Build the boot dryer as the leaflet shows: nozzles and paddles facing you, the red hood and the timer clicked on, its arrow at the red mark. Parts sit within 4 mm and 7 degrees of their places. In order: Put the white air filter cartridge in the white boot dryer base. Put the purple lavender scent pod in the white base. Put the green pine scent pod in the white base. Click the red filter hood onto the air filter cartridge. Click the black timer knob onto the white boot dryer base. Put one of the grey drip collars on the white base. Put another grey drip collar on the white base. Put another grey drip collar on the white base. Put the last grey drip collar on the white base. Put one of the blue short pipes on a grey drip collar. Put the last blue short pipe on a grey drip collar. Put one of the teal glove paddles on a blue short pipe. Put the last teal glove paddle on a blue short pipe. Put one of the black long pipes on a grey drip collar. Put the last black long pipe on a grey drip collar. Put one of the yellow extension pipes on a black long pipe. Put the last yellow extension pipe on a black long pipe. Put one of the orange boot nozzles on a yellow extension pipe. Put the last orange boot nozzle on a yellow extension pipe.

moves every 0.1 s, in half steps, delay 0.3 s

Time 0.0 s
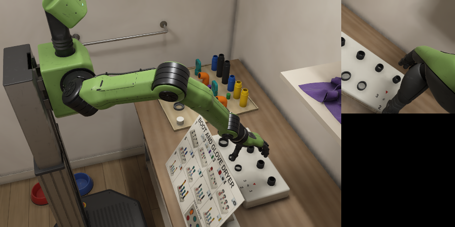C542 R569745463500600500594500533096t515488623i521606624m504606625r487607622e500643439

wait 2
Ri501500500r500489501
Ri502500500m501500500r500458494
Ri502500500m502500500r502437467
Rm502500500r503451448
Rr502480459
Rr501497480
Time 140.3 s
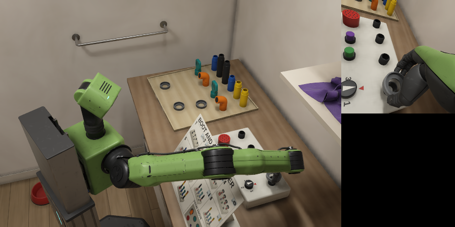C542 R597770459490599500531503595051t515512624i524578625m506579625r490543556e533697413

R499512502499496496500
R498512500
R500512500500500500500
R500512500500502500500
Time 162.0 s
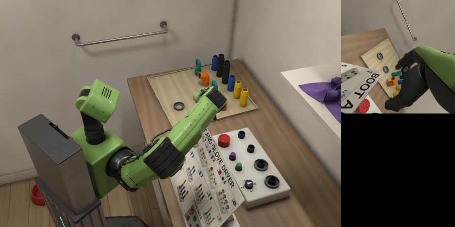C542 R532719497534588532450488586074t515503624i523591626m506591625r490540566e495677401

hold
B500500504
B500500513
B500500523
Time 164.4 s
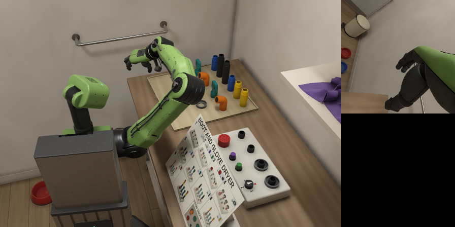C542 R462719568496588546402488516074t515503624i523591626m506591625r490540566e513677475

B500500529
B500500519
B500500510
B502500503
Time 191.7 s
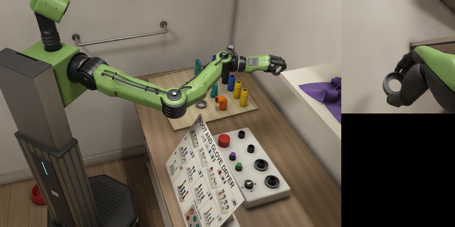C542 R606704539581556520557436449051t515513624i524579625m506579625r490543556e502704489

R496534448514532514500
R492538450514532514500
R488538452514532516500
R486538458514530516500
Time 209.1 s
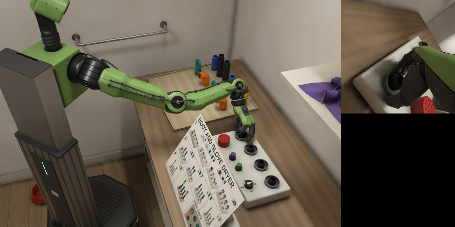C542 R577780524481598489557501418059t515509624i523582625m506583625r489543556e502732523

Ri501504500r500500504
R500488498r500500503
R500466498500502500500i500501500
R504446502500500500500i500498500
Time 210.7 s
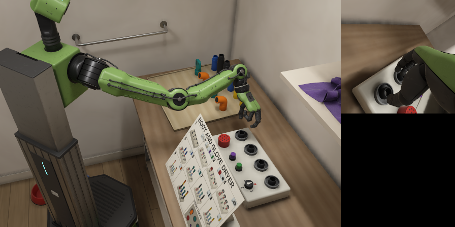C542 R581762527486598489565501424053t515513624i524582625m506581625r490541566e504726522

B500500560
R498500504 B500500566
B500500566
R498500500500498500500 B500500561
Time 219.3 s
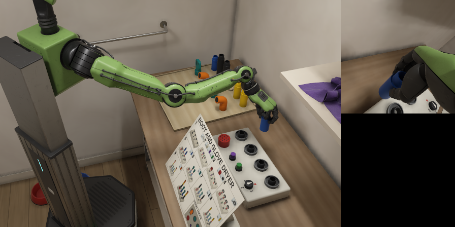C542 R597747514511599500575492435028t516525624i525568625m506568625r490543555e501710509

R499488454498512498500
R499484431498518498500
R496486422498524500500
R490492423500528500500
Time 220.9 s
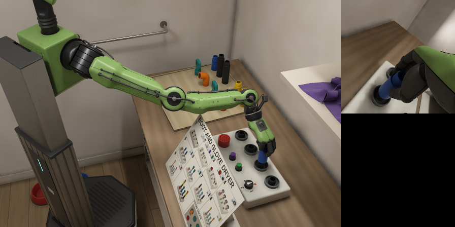C542 R590758481508600496542493409028t516525624i525568625m506568625r490543555e500708500

R500504500500496502500
R500510500498494502500
R500512500
R500510500500498500500t502540483i498477492m500482492
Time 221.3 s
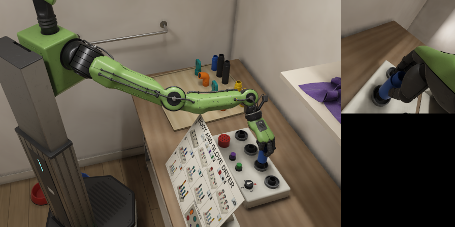C542 R590758481508600496542493409029t517524624i522569625m506567625r490543555e500708500

R500510500500498500500
R498514500500498500500
R498520500500496500500
R500524500500494500500
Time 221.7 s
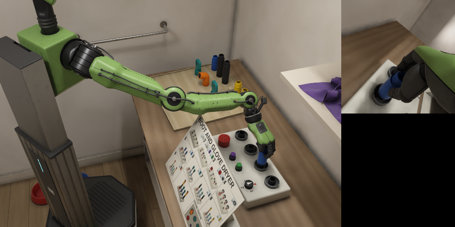C542 R590761481507600496545493411029t517524624i522569625m506567625r490543555e500708501

R498534500500494502500
R500542502500494502500
R500548502500494502500t501540483
R498548500498494502500
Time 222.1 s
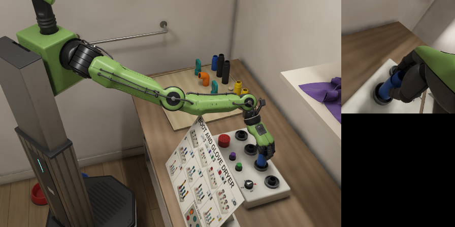C542 R590763481508600496547493412029t517524624i522569625m506567625r490543555e500709501

R498536502
R498530502t504541482i499479493m499481492
R500514502501504504500
R498500502501506504500
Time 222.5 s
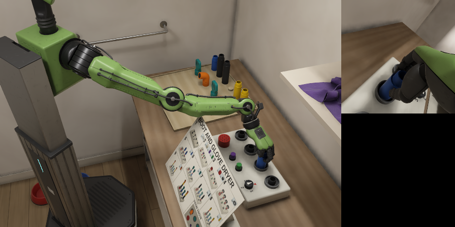C542 R590767480509599496551492414029t516524624i522569625m507567624r490543555e500710502

R500498502
R498498502500502502500
hold
hold
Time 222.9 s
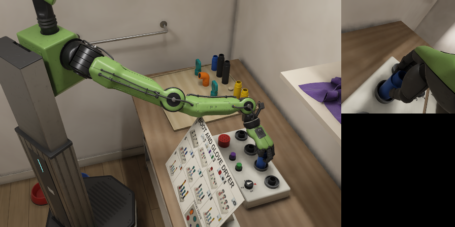C542 R590767480507600496549493413029t515524624i523569625m506567624r490543555e500710502

R498500502500500500500t504532488i499484495m500485494
Rt501511498i500494499m500495499
Rt500499500i500501500m500501500
R500500502t500498500i499502500m500502500
Rt500497500i499503500m500503500
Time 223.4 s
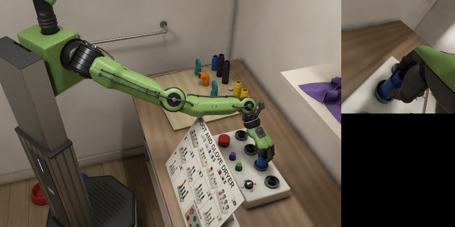C542 R590767480507600496548493413029t515524624i523569625m506568624r490543555e500710502

Rt500497500i499504500m500503500
Rt500491500i500510500m500510500r500498505
Rt500493500i500507500r500497506
Rt500496500i501502500m500504500r500497507
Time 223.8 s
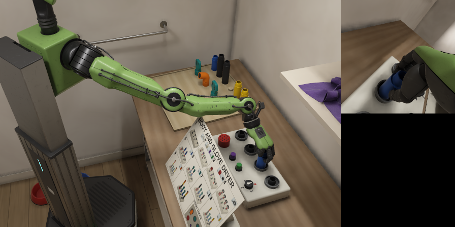C542 R590767481507600496549493413035t515522624i523572625m506571625r490543555e500710502

Rr500499506
R500494500
R500472500500506500500
R500448500500508500500r500500501
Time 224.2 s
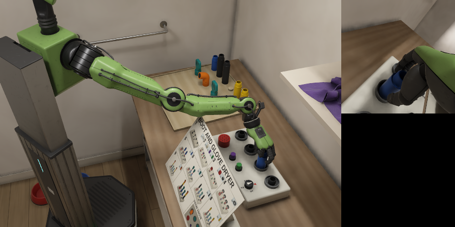C542 R590767481507600496549493413051t515514624i523580626m506580625r490540561e500710502

R502438500496502501500
R506438499494494501500t500498500i500503500m500503500
R514448502491484497500
R525456504489474496500
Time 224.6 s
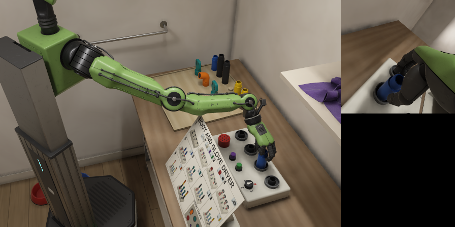C542 R590761481507600496546493411049t515514624i524579626m506579625r490540565e500708501

R531462505487470494500
R533464505486468490500
R533468507486470490500
R531468507488474490500
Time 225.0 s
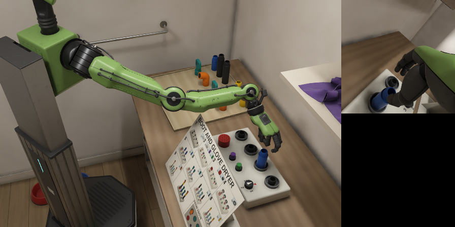C542 R593750481509599490555487418054t515513624i524581626m506581625r490540566e500707498

R528474508490478489500
R524480508493482491500
R513490506497490494500
hold
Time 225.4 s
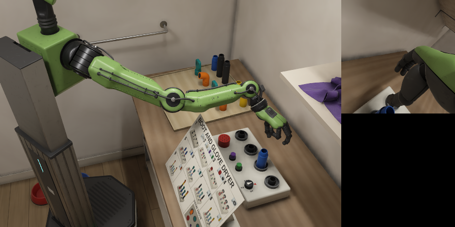C542 R601742482519597484571475434054t515512624i524581626m506581625r490540566e500706496

hold
hold
B500500502
B500500509
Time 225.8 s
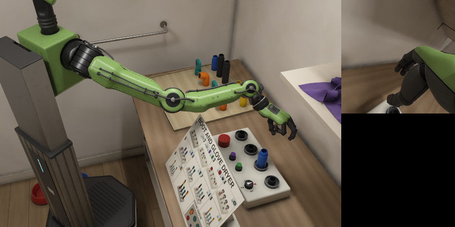C542 R604739483524595482575470441054t515512624i524581626m506582625r490540566e500706495

B500500520
B500500532
R499498504 B500500541
R498498504 B500500550
R498500504 B500500557
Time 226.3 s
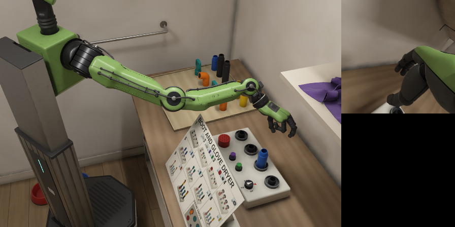C542 R605740489525595483576470443054t515512624i524581626m506582625r490540566e501706498

B500500564
B500500570
B500500574
R500498502 B500500577
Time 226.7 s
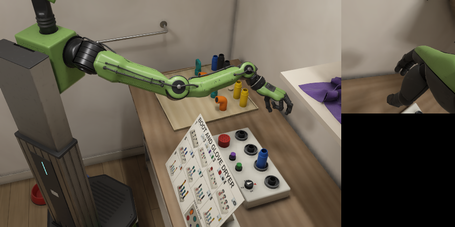C542 R609739523527595487584470455054t515512624i524581626m506582625r490540566e504706517

B500500578
B500500579
B500500577
B500500575
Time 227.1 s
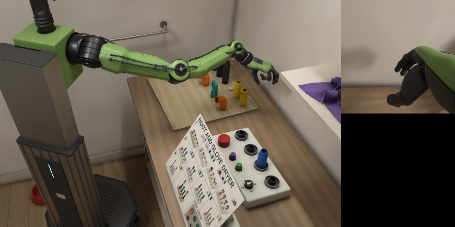C542 R605740574529595493592470474054t515512624i524581626m506582625r490540566e504706545

B500500570
B500500565
B500500558
B500500550
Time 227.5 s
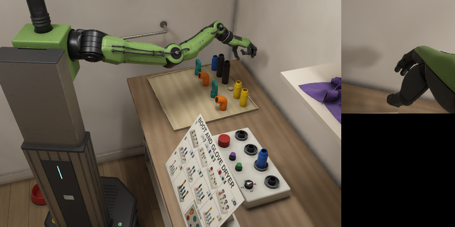C542 R589739626530595501595470497054t515512624i524581626m506582625r490540566e498706574

R501500498 B500500542
B500500532
B500500522
R503498497 B500500511
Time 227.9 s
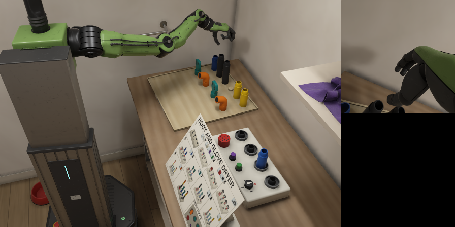C542 R568739663530595506594470514054t515512624i524581626m506582625r490540566e488706594

hold
R503500497
hold
hold
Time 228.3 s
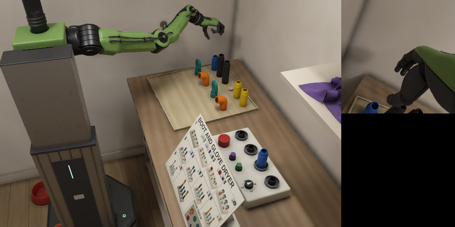C542 R558739676529595508593470521054t515512624i524581626m506582625r490540566e483706602

hold
hold
R500508500e500510500
R500524500e500526500
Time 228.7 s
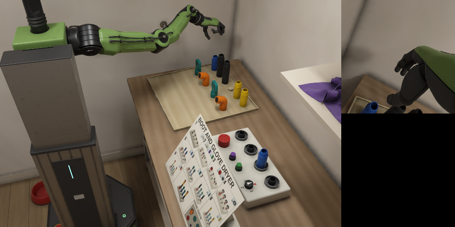C542 R558740675529595508593470521054t515512624i524581626m506582625r490540566e483706602

R500542500e500540500
R500552500e499546499
R500552500e499546499
R499546499e500544500
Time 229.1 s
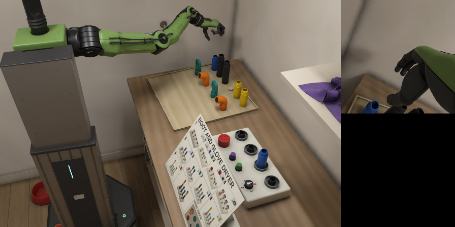C542 R559742675529595508593470521054t515512624i524581626m506582625r490540566e483708602

R497538500e500540500
R499532501e500538500
R500522500e501534501
R500510500
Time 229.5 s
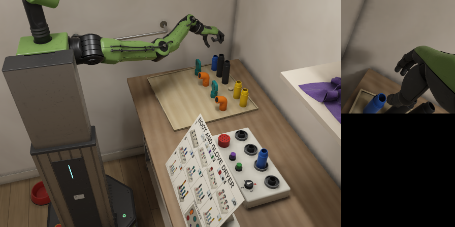C542 R559753675529595508593470521054t515512624i524581626m506582625r490540566e483718602

hold
R499498499
hold
hold
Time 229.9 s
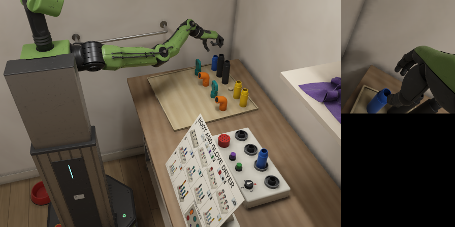C542 R559759676529595508593470521054t515512624i524581626m506582625r490540566e483725602

R507514498497494494500
R512526495494488492500
R512530495494488492500
R508528497495488493500
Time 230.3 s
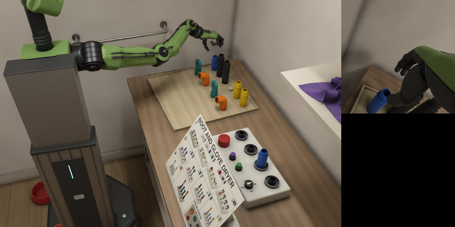C542 R558758675529595508593470521054t515512624i524581626m506582625r490540566e483725602

R503518500
R500506500
hold
hold
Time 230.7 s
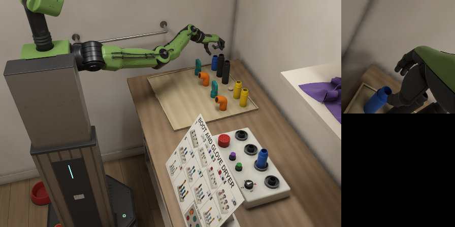C542 R561764675534594507589465530054t515512624i524581626m506582625r490540566e484727600

hold
R500516500500498500500
R501532501500494500500
R501540501500492500500
R500540500500492500500t500505500i500496500m500496500
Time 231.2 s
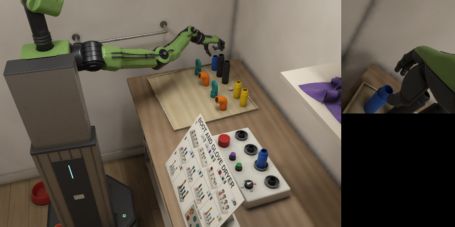C542 R561765675534594507589465531054t515512624i524581626m506582625r490540566e484727600

R500540497500492500500i500495500m500495500
R500536497500492500500t500505500i500495500
R499530499500494500500t500504500i500495500m500495500
R499522499500496500500t500504500i500494500m500496500
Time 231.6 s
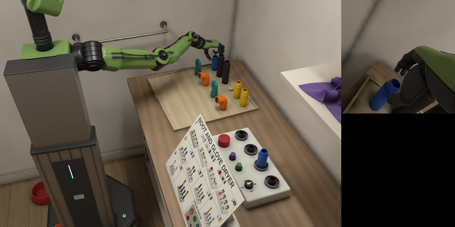C542 R562773675534594508587465535052t515513624i524581626m506581625r490540566e482729600

R500510500t500504500i500494500m500496500
Rt500504500i500494500m500496500
Rt500499500i500499500m500496501
Rm500496501
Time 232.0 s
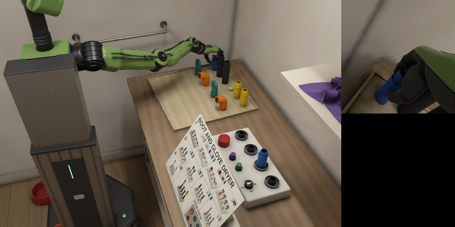C542 R561780675533594510585465539039t515519624i524573626m506574625r490540566e481731600

Rt500503500i499497500m500500499
Rt501518496i499490498m500495497r500501499
R500496500t502523495i499488497m500493497r500500497
R499472501500506500500t502525493i498487496m500490497r500500497
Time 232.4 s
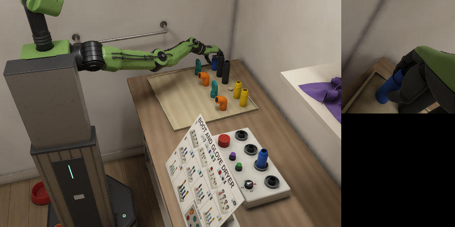C542 R562780675533594510585466540037t515519625i524571626m506570626r490540566e481731601

R496444499500514500500t503528491i498485495m499488496r500500497
R488430492499522504500t504532489i498484495m499487495r500500497
R481428483499530507500t504532489i498483495r500500497
R479428473499534507500t504534488i497482495m500486495r500500497
